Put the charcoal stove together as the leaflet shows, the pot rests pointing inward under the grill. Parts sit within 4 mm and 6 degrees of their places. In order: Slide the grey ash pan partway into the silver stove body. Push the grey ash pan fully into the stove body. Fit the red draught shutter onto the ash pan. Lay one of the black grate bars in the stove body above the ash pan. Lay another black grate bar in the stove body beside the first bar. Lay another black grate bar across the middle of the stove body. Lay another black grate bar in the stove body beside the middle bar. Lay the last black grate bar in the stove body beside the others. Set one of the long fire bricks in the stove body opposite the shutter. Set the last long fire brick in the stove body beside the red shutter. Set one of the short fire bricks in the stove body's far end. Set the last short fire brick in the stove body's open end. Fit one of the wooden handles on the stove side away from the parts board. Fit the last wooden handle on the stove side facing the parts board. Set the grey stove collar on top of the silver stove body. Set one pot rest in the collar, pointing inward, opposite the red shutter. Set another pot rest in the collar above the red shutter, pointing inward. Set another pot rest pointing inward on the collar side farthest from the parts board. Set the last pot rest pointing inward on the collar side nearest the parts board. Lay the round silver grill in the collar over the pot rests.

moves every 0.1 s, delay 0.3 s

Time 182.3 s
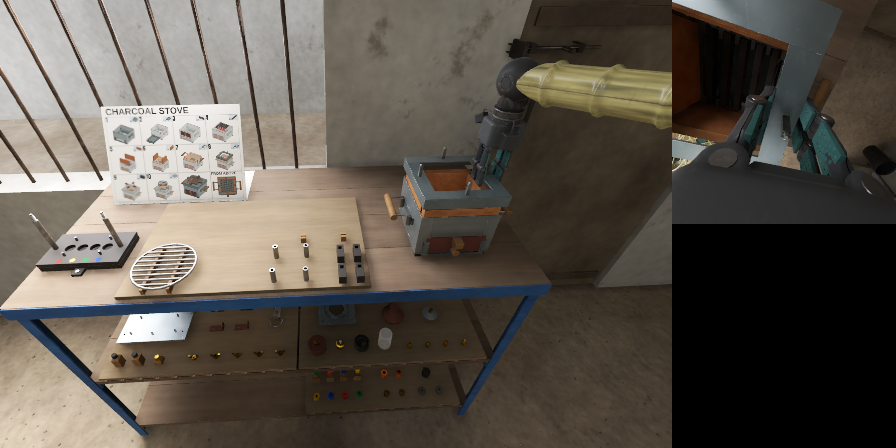C540 R593611433500600499600500507032e645540326 E491539

R499498498
R499500497
R499502497500501501500
R499503498
R499503499
R499504499
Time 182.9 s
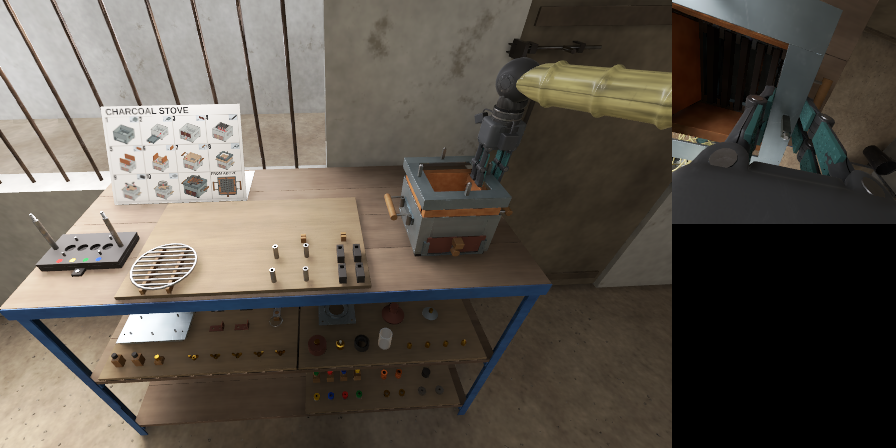C540 R593612433500600499600500507032e645540325 E491539

R499504499
R500504500
R500504500
R499504499
R499504499
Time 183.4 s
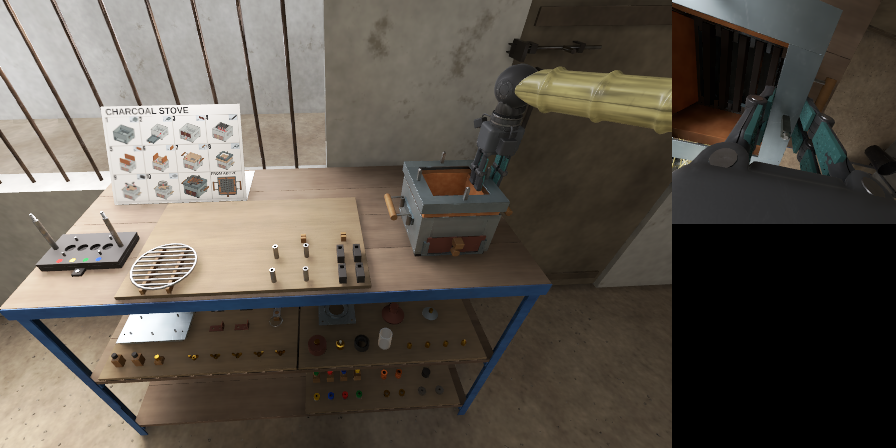C540 R593614432500600499600500506032e645541326 E491539

R499503499
R499503499
R499504499
R499503500e501505501
Re501503500
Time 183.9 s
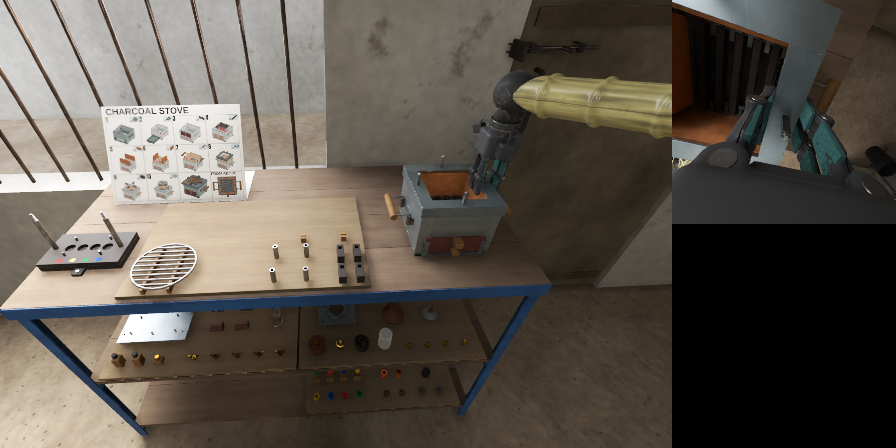C540 R593617432500600499600500506032e645542326 E491539

hold
R499499499
hold
R499500499500500500512
hold
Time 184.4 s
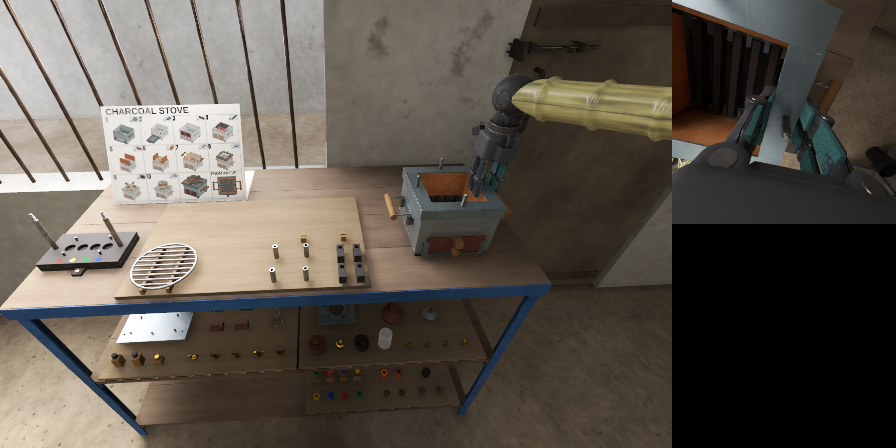C540 R593619432500600499600500506032e646542326 E491539

hold
hold
R500495500
R499488500
R499478499
R499470499e500493497
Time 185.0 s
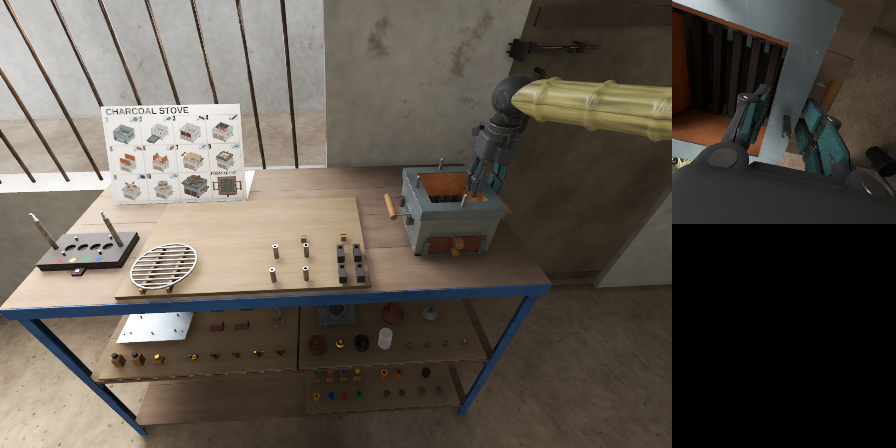C540 R593619432500600499600500506044e646542326 E491539

R498465499e499492497
R495465499e497489498
R487469496e495488499
R474478491e493488501
R460489486e491489504
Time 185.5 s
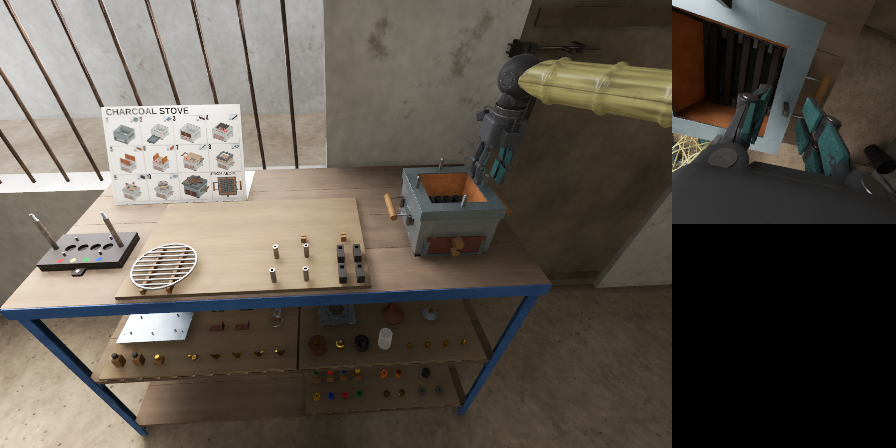C540 R593607432500600499600500506044e645539325 E491539

R447497482e488489508
R439503479e485489511
R436504478e482489513
R436507478500499500500e479489515
R437511478e476490517
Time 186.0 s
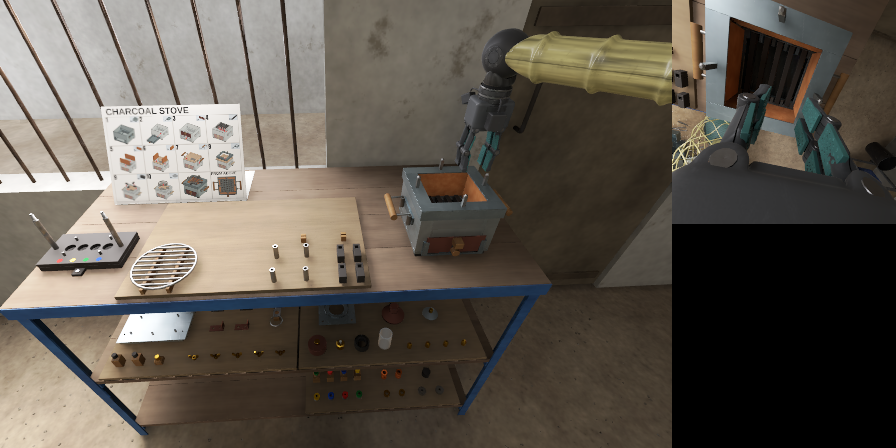C540 R573598426501600499600499506044e639532327 E491539

R438518479e475492519
R440524480e473495521
R444532482e472500523
R449541483e472505524
R454544484e472507524
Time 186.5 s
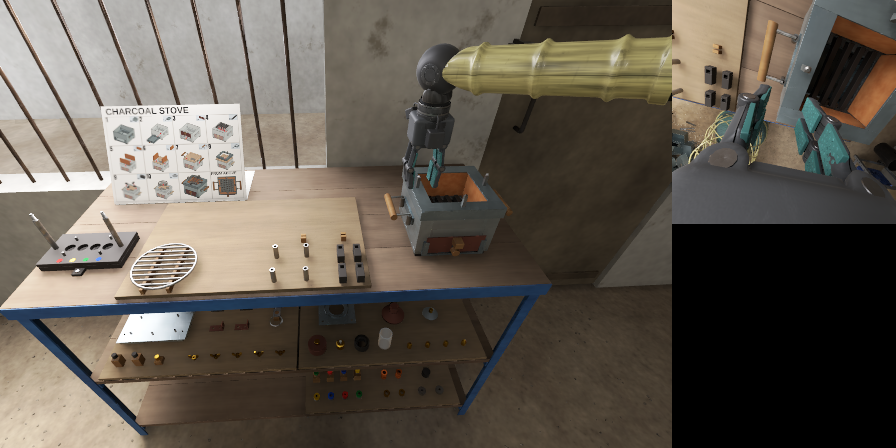C540 R540604414502600500600498507044e626526337 E491539

R458544486e472509523
R466541489e477511520
R479538493e483512516
R490530496e490511511
R496520498e497509506
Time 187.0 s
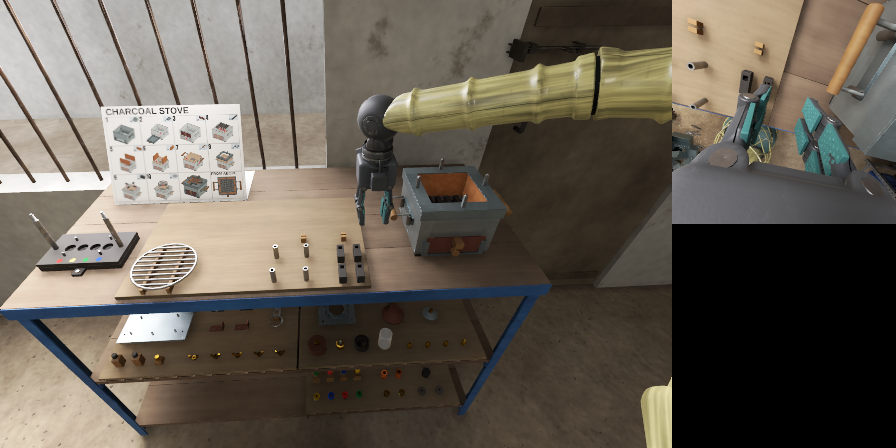C540 R517623406502600499600498507044e614528347 E491539

R499510500
R500504500
hold
hold
hold
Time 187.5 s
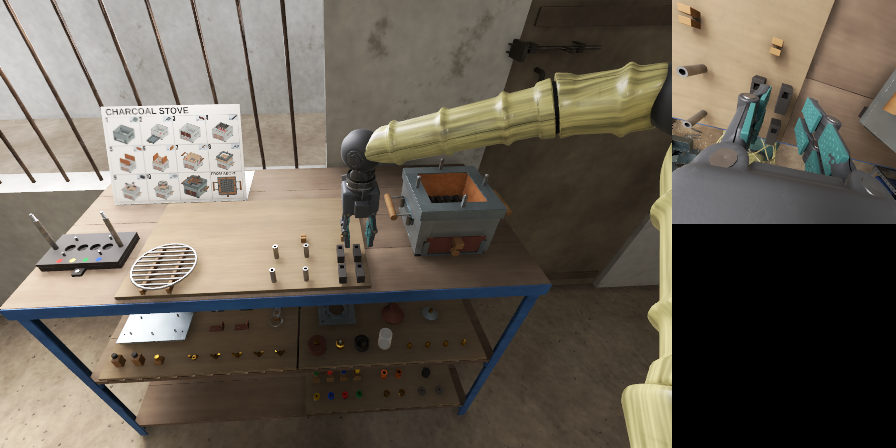C540 R511637404501600500600499506044e609533352 E491539

hold
hold
R500500500
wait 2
R500506499500499500485
R500513499
R499520499
R499523499e497511506
R499519499
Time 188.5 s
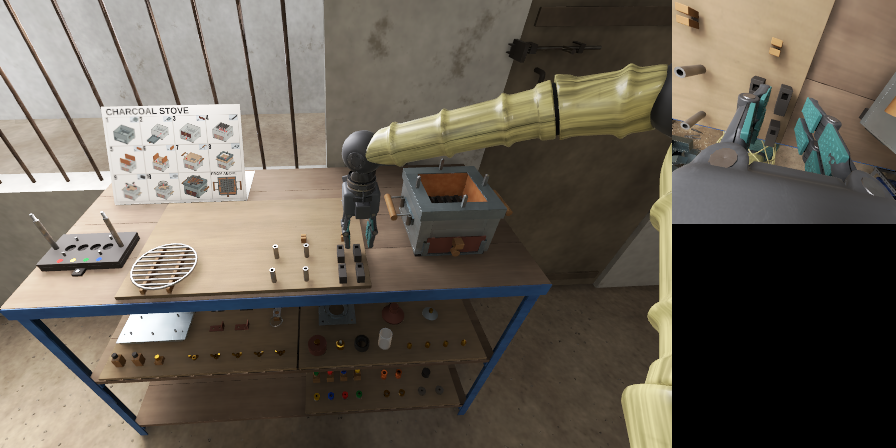C540 R511639404501600500600499507044e608534353 E491539

R500512499
R500508501
hold
hold
hold
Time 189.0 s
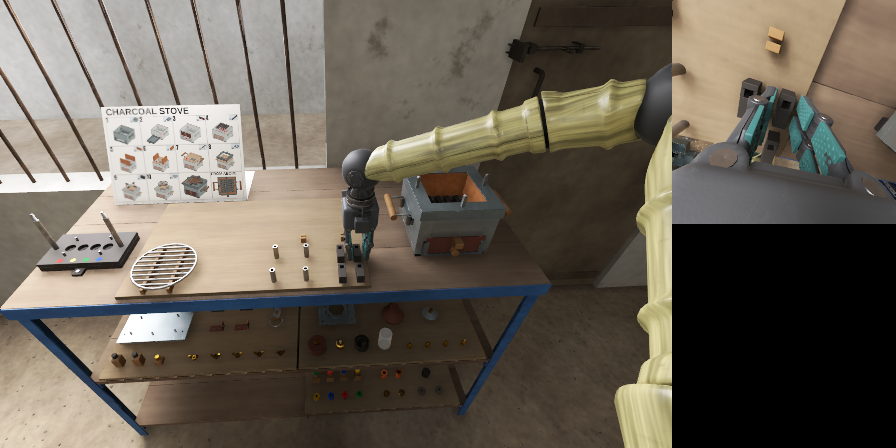C540 R511649404501600499600499507029e607538355 E491539

hold
hold
hold
R499500499500500500471
R499500500
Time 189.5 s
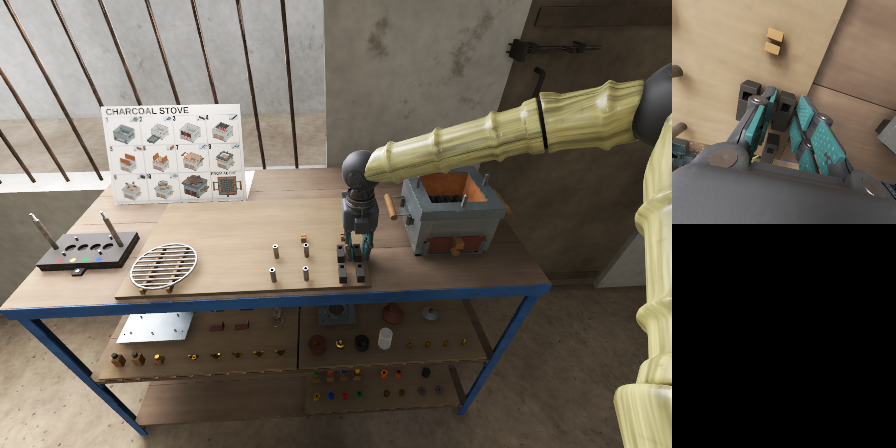C540 R511648404501600500600499507029e607538355 E491539

hold
hold
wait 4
R500492499
R500484499
R500474500e505489493
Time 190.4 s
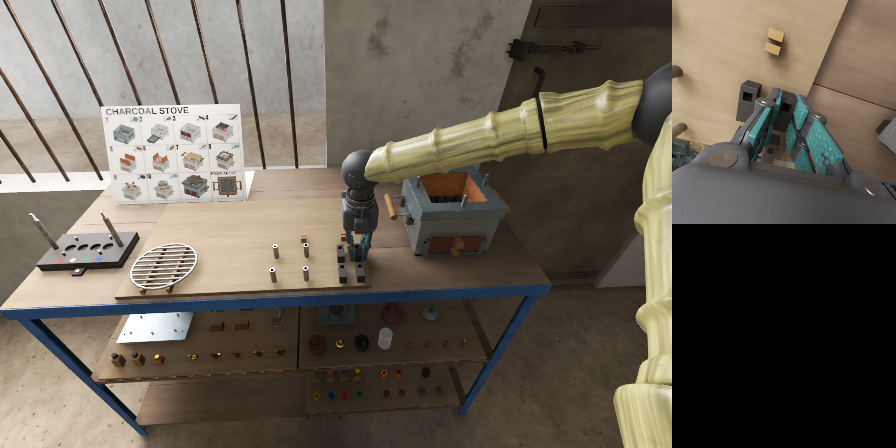C540 R511649404501600500600499507018e607538355 E491539

R501468501e506489492
R506464505e508488490
R512463510e511489489
R521459516e514490487
R529455523e517490485
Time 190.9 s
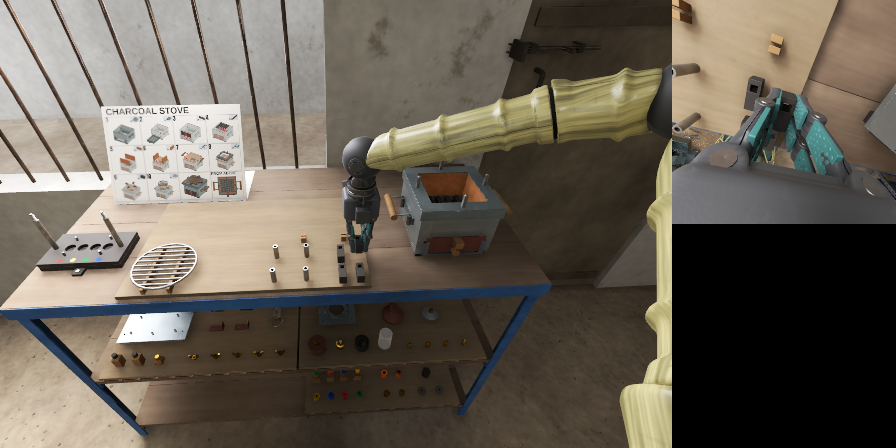C540 R512639404501600500600499507018e609534352 E491539

R534455527e517492485
R537457529e515493486
R540460532e513495488
R542463534500501499500e511498491
R544470535e508500494
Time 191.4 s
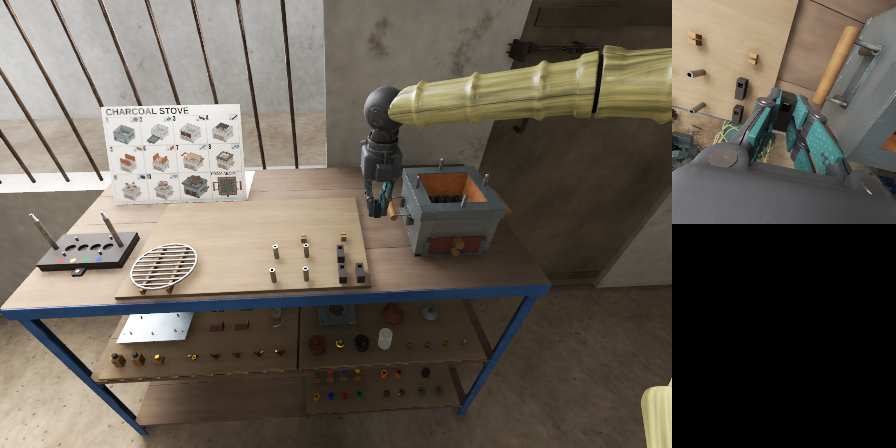C540 R526615416500600499600500507018e619528344 E491539

R546475537e506502497
R548481538500500500500e504505500
R548487538e501506502
R543492535e498506504
R536497530e497506506
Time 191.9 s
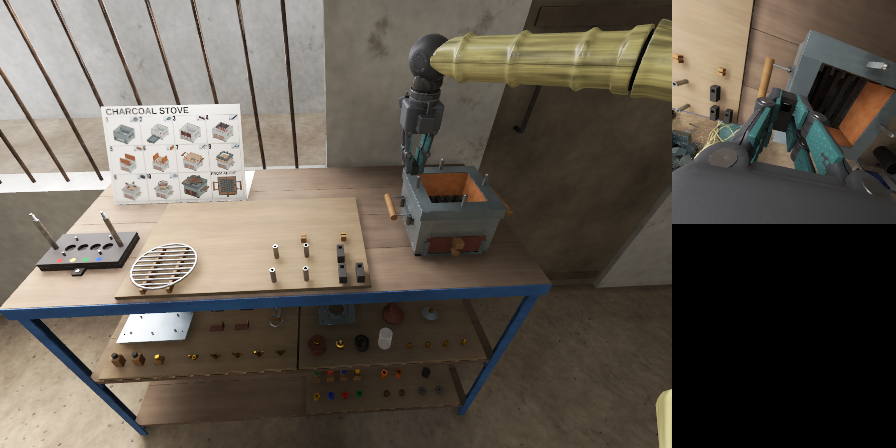C540 R550598434500600498600500507018e623529341 E491539

R525508521e498508506
R516517513e500510505
R507519506
R501513502
R498506500
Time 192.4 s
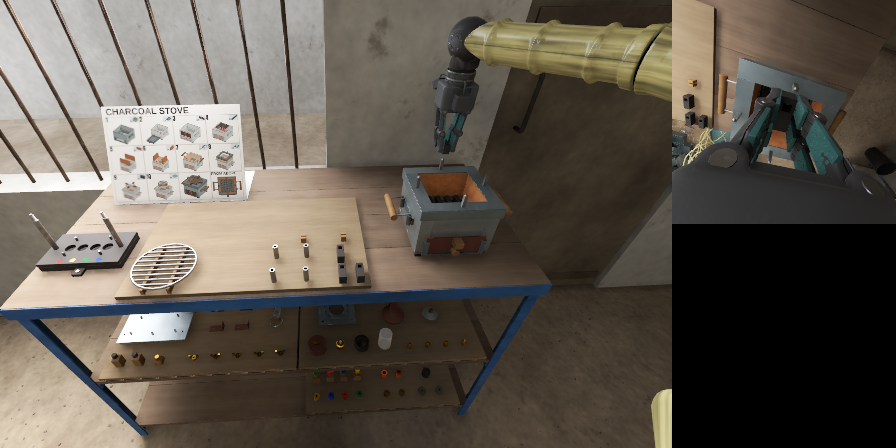C540 R569597450500600498600500507018e623533343 E491539

hold
R499499499
hold
R500499499
R500501499500501500500
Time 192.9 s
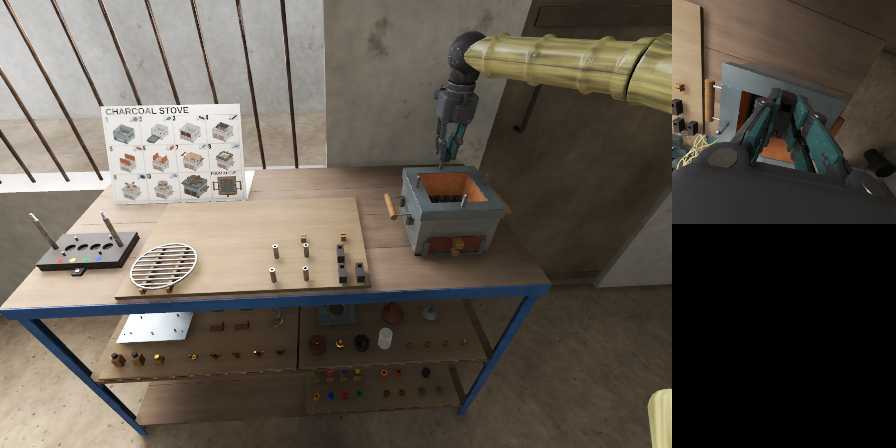C540 R570602451500600499600500507018e623534344 E491539

R500503499
R500505499
R500505499
R500504499
R499504499
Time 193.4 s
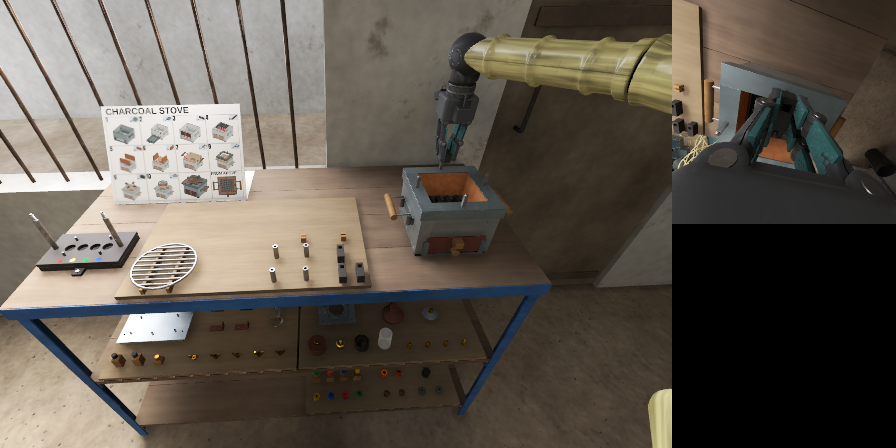C540 R570603451500600499600500506018e623534344 E491539

R499505500
R499505500
R499505499
R499505499
R500505499
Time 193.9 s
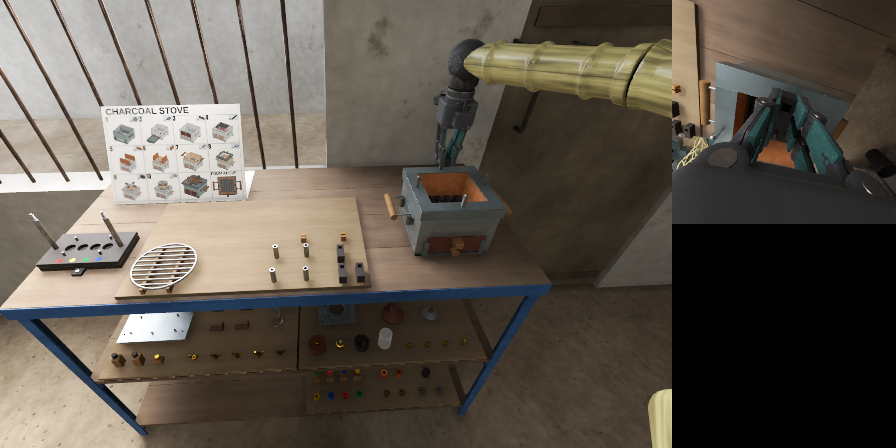C540 R571606451500600499600500506018e623536344 E491539

R500505500
R499505500
R499504499
R499504499501500499500e503504500
R500504499
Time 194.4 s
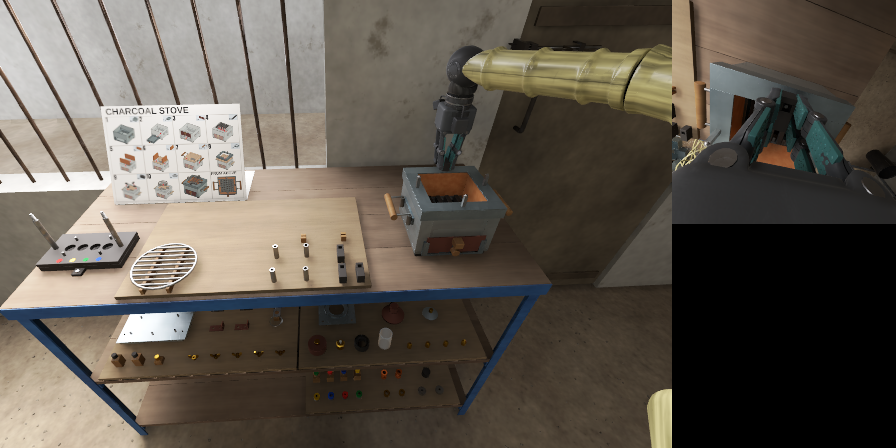C540 R571610450500600499600500506018e623537344 E491539

R500504500
hold
hold
R499500499500500500511
hold
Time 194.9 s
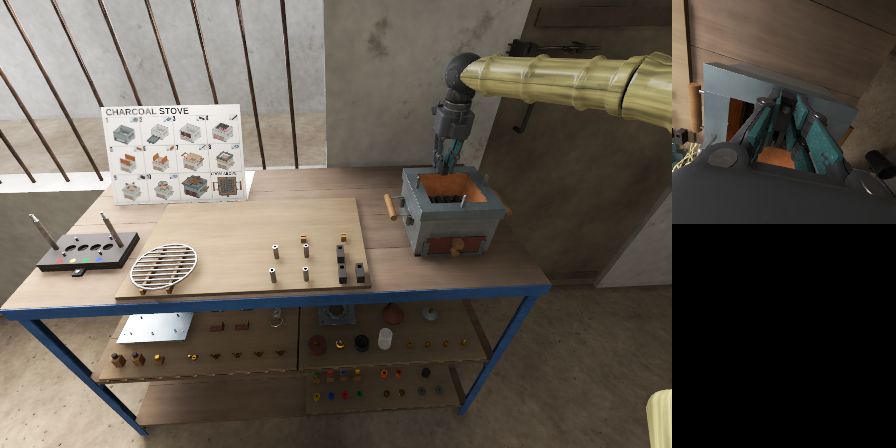C540 R571612450501600499600499506018e624538344 E491539

hold
hold
hold
hold
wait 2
R500498500
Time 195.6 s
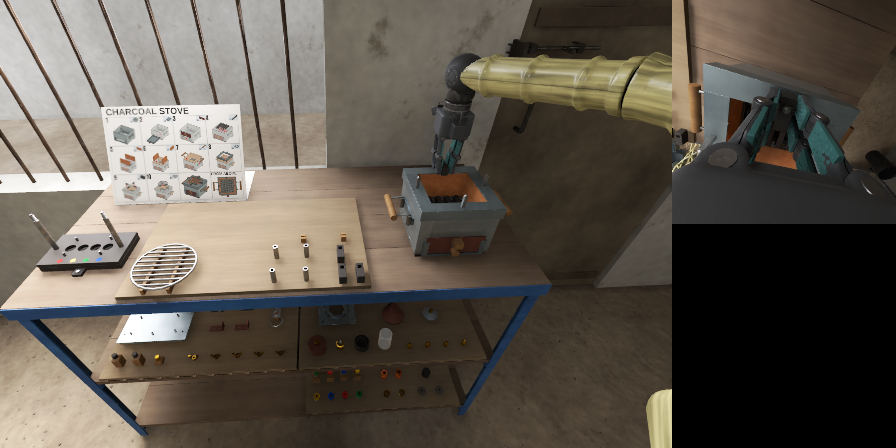C540 R570612450501600499600499506028e624538344 E491539

R500492500
R499483500
R498473499
R496468496
R489471488e501490494
R480479479
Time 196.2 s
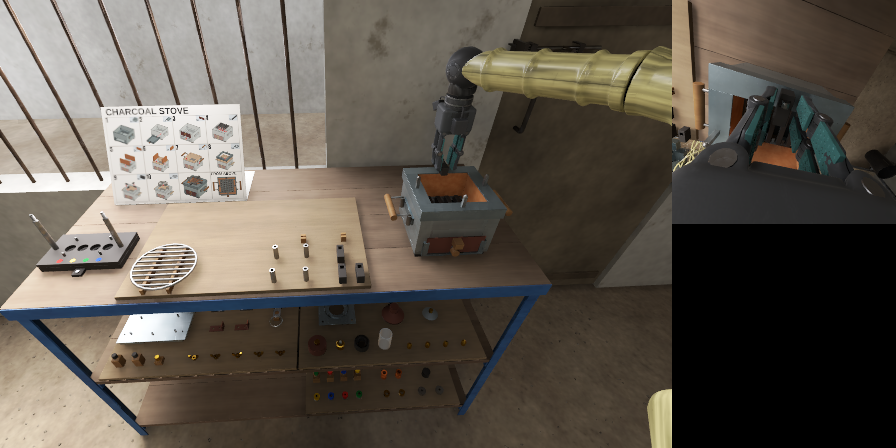C540 R570606450501600500600499506029e624535343 E491539

R470491468
R461499459e507490490
R455504452e507493491
R454508451499500501500e504493493
R454515451e500494496
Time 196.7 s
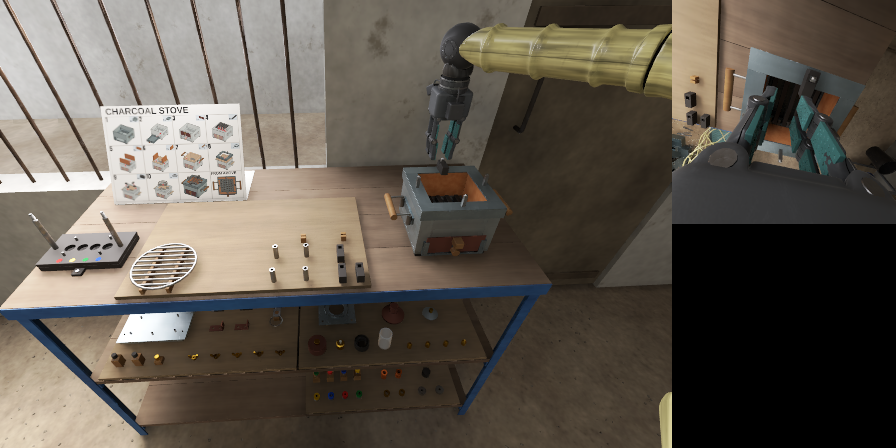C540 R558597437501600500600499506029e626529339 E491539

R455521452e497496500
R457528455e495500504
R459534457e493502507
R461539458e489503510
R462540459e486503513
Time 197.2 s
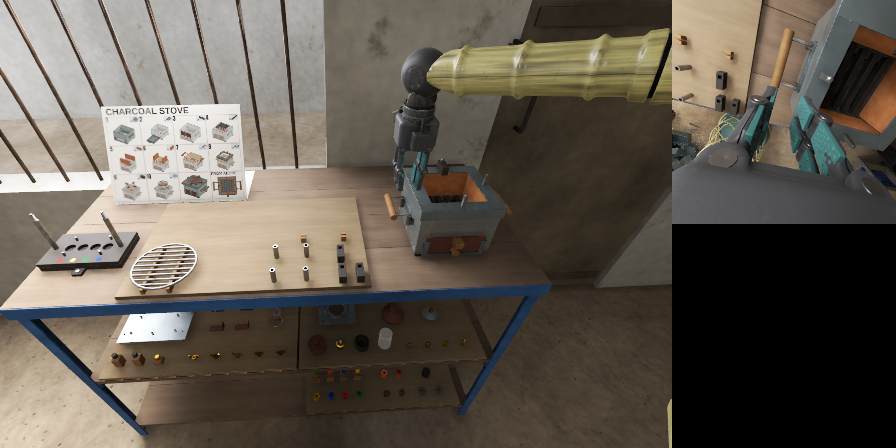C540 R535606412501600500600499506029e626526337 E491539

R463539461e483504515
R467538466e482505516
R476536475e484507514
R485532485e489509512
R493524492e494509508
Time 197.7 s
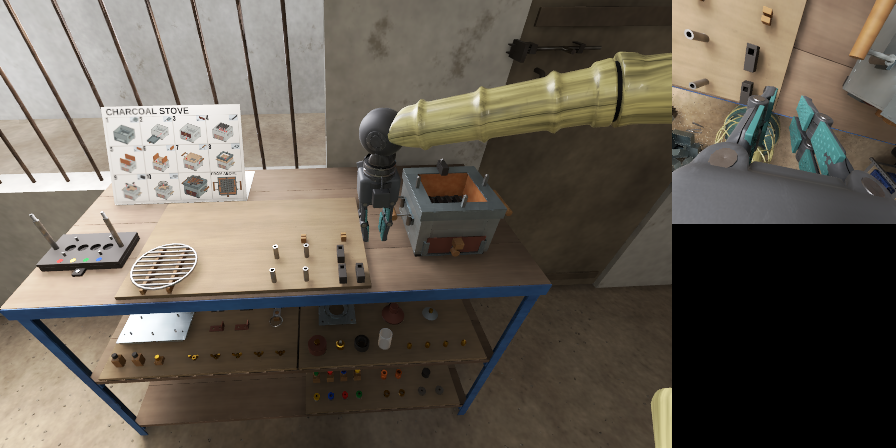C540 R516627391501600500600499506029e618528344 E491539

R497515497e498507505
R499507499
hold
hold
hold
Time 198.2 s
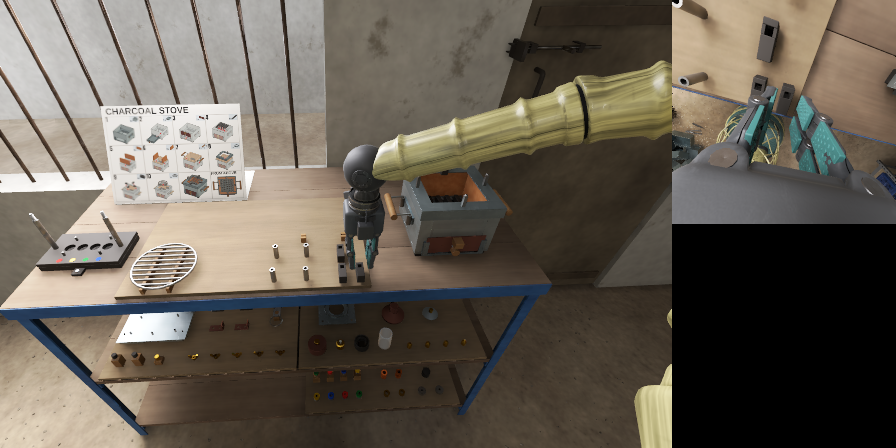C540 R512638387501600499600499506029e614531348 E491539

R501506500500499500500
R501512501
R501519501501499500500
R500522500
R500519499500499500500e498510506
R500512500
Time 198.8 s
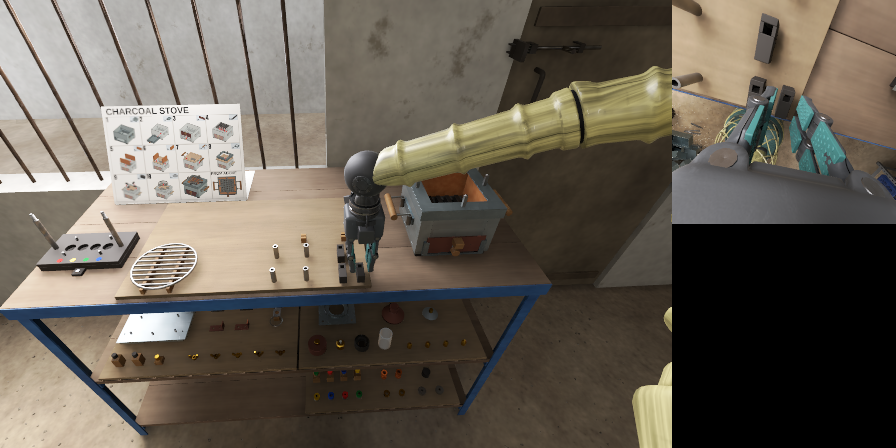C540 R512642387501600500600499507029e613532349 E491539

R500505500
hold
hold
hold
R500500500500500500471
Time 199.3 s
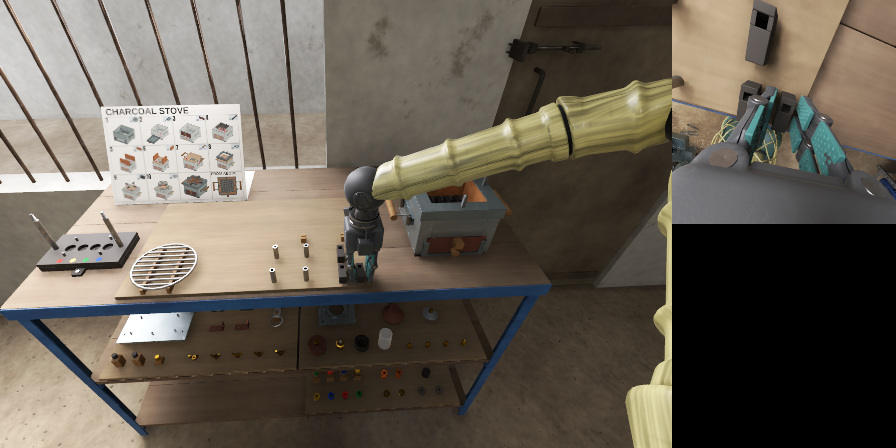C540 R512649387501600500600499508029e612536351 E491539

hold
hold
hold
hold
hold
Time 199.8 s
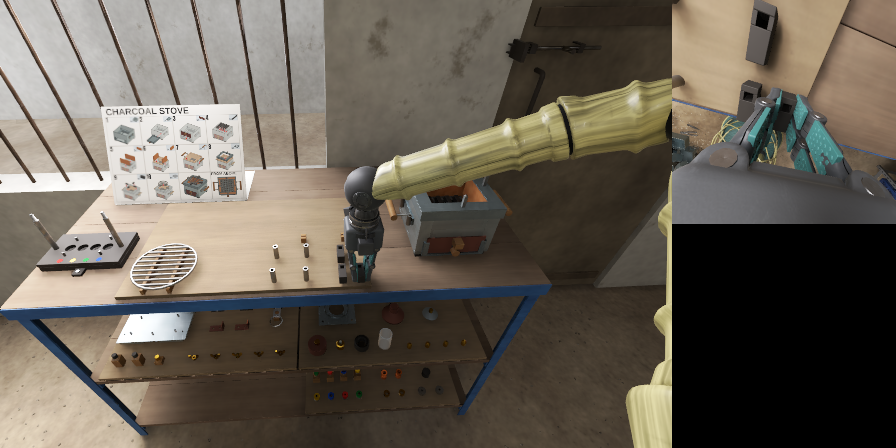C540 R512649387501600500600499508018e612536351 E491539

R499492500
R500483500
R501472500e507490491
R504466501e511489488
R509465504500495500500e514489486
R514467505500489500500e517492485
R517473506500480499500e518498487
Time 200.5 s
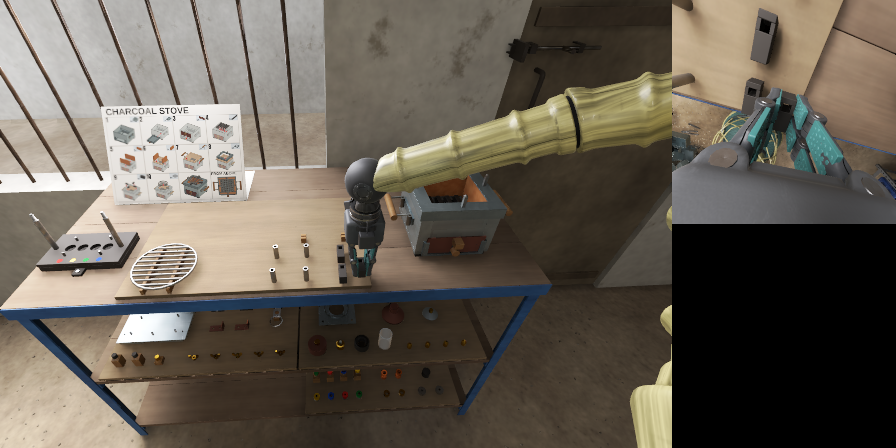C540 R513640387501600500600499508018e615531348 E491539

R517479507500472499500e517502489
R515482507500469500500e516504490
R515482506501469500500e516503489
R515482505501468499500e514505491
R515483506501468499500
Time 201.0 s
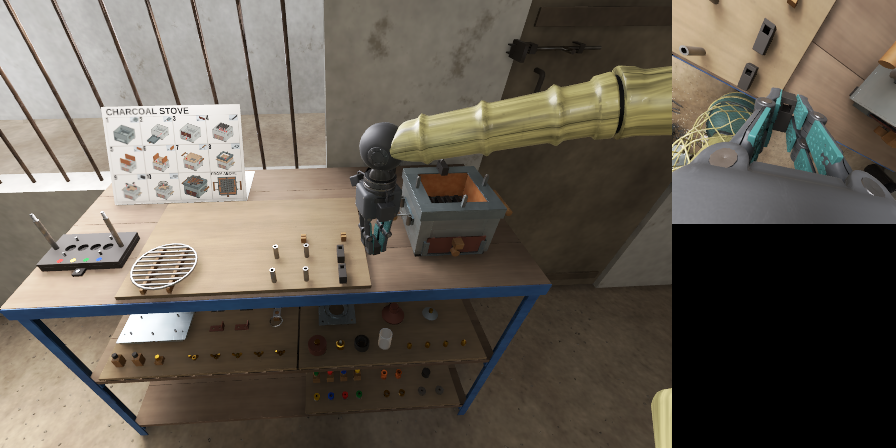C540 R520626390501600500594500535018e623530342 E491539

R515484506500469499500
R515484506500469500500e513505491
R515483506500468500500e513507492
R516484507500468500500e512507492
R516485507500469499500e511506493
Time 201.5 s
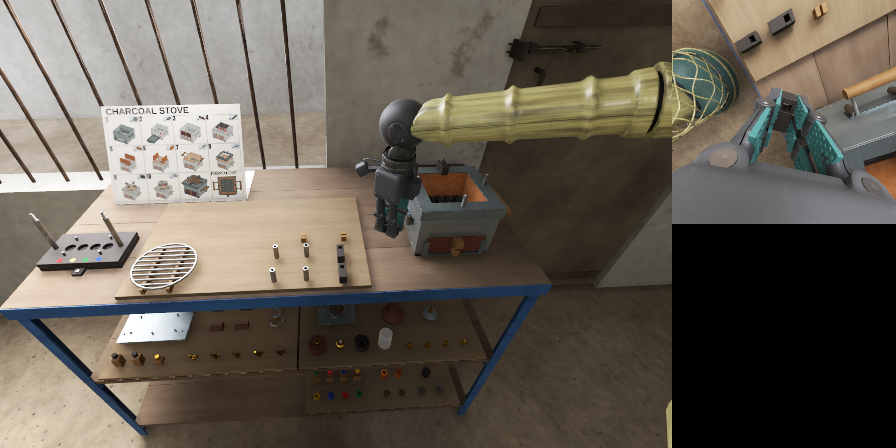C540 R529616394500600500554499584018e632533336 E491539

R517486506501469499500
R517486507501468500500
R518486507500468500500
R518487507500469499500e509507494
R518488507500469499500e509508494
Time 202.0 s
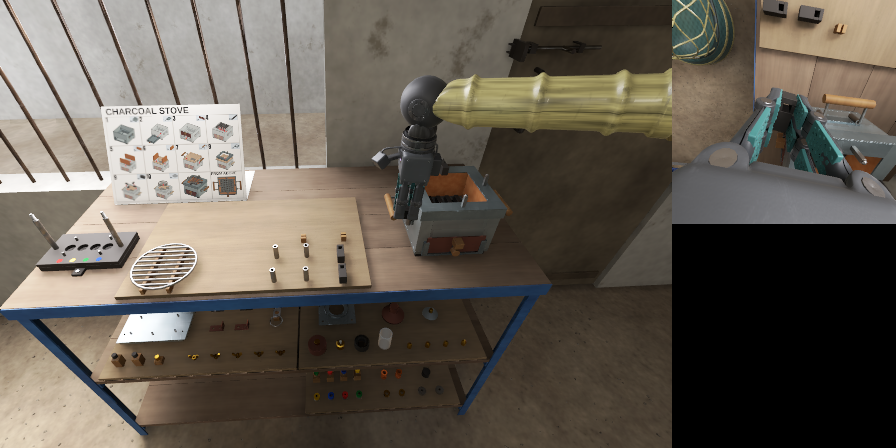C540 R537609397500600500504500600018e637536332 E491539

R518489507500468499500e509507494
R519489507500468499500e508506494
R519489508500468499500e508506494
R519490508500469500500
R519491508500469500500
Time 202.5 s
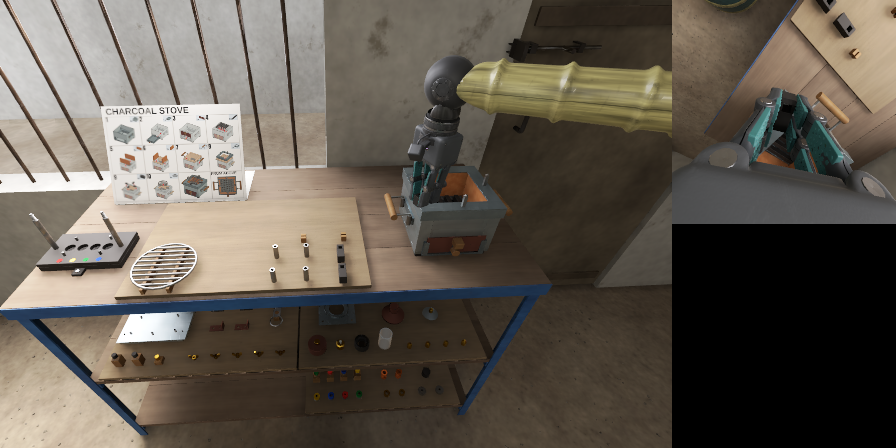C540 R548602401500600500442500582018e643540328 E491539

R520491508501468499500
R520491508501468499500e507507495
R521492508500469499500
R524492510500471499500
R526493510500474499500
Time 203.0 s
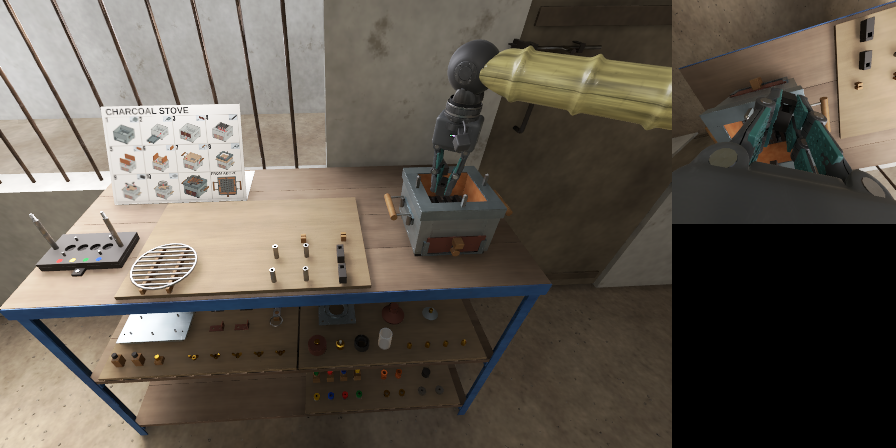C540 R558597406500600500407500536018e648543324 E491539

R523502509500484500500
R518513507500494500500
R510516504
R503512501e503507499
R499506499e501506501
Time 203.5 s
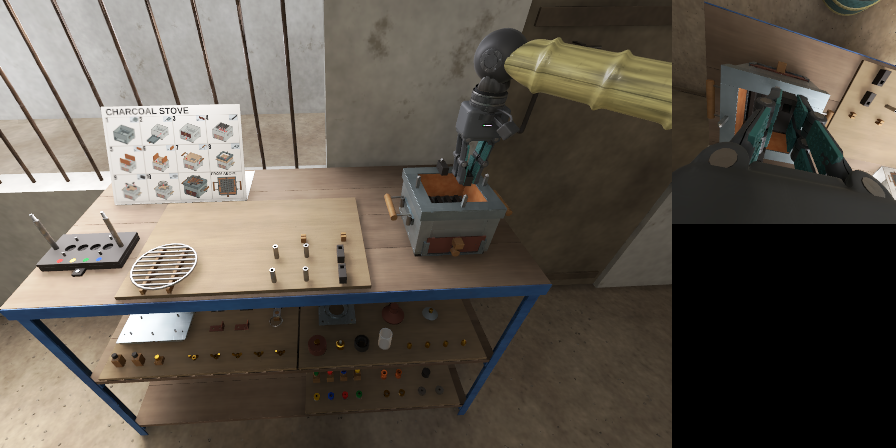C540 R571596411500600499400500495018e651546321 E491539

hold
hold
hold
R499500500
R498502500501499499500
